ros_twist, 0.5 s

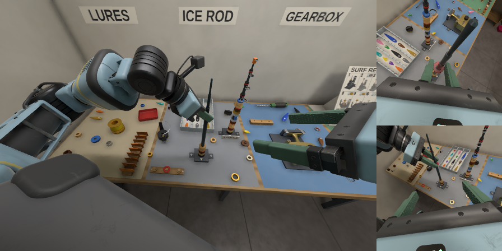R 414 -50 332, 38 68 -63, 87 -49 0, 110. L 496 115 246, 48 -48 -73, -71 -70 -1, 27. Base. Head 26 46. Camera 202 35 504, 63 30 -72, 44 -90 0

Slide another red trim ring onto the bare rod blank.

right_twist: {linear: {x: 0.000, y: 0.000, z: 0.000}, angular: {x: 0.00, y: 0.00, z: 0.00}}
right_gripper: {position: 0.110}
left_twist: {linear: {x: -0.001, y: -0.002, z: -0.078}, angular: {x: 0.00, y: 0.00, z: 0.00}}
left_gripper: {position: 0.023}
cmd_vel: {linear: {x: 0.000, y: 0.000}, angular: {z: 0.000}}
head: {pan: 0.00, tilt: 0.00}
